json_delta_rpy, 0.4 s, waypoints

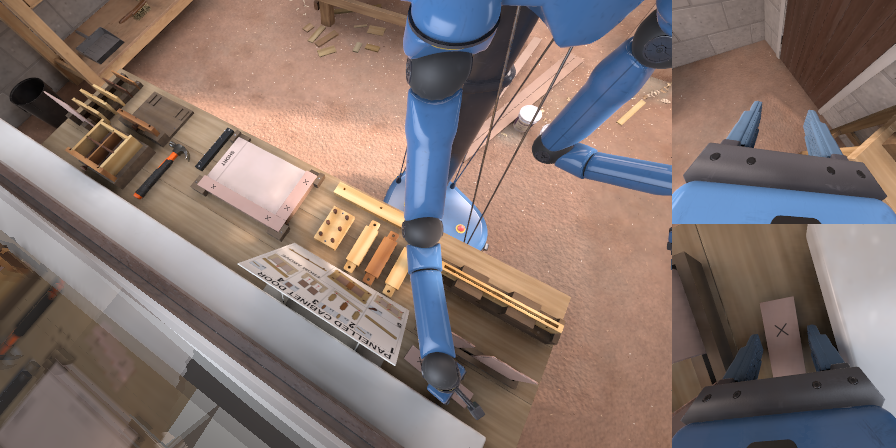R 681 -195 797, 30 29 -91, 70 -71 0, 64. L 471 419 927, 75 16 -64, 21 -98 0, 60. Base. Camera 529 -424 1739, -35 -3 -93, 11 99 -7

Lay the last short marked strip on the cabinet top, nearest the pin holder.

{"right": {"position": {"x": 0.1, "y": 0.1, "z": 0.0}, "rotation": {"roll": -0.1, "pitch": -0.1, "yaw": 0.0}, "grip": 0.36}, "left": {"position": {"x": 0.1, "y": -0.1, "z": 0.0}}, "base": {"forward": 0.0, "left": 0.1, "turn_left": 0.0}}
